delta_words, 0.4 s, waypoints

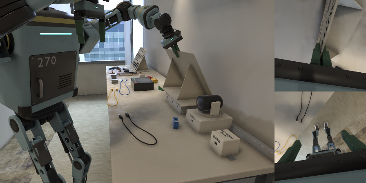R -165 12 661, 0 100 0, -42 0 -91, 110. L 240 110 1023, 49 86 14, -85 51 -15, 3. Base. Camera 417, 0 31 95, 100 1 0

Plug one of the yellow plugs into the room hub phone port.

R right 0 L down 2 tipaway 0 open 32 B500500500
